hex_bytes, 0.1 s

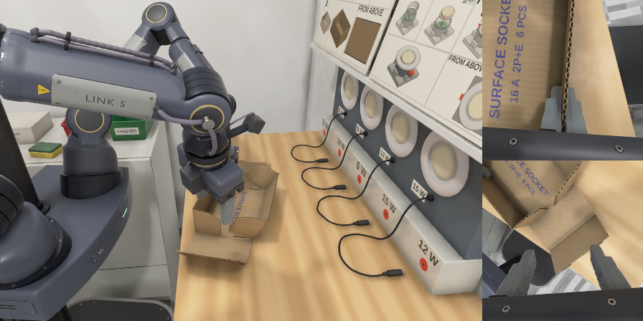R -52 355 475, 0 96 30, 65 23 -72, 62. L -78 497 729, -9 90 -42, -98 1 21, 2. Base. Camera 517, -1 49 87, 100 1 0

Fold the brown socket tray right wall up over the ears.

79E87A7FA80B83771D22E800800800800800800FFF800800800
